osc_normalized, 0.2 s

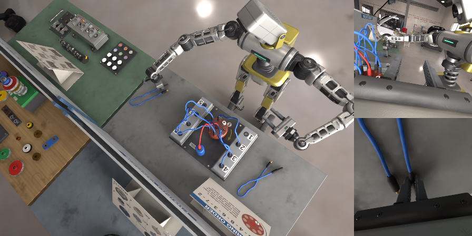R 472 -508 14, -11 6 -99, -44 -90 0, 11. L 346 213 318, -18 -98 5, -98 18 0, 50. Base. Camera 878 301 1539, -17 -34 -92, -64 75 -16

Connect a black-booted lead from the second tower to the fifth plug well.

[0.000, 0.001, 0.013, 0.000, 0.000, 0.000, 1.00, 0.000, 0.000, 0.000, 0.000, 0.000, 0.000, 0.10, 0.000, 0.000, 0.000]
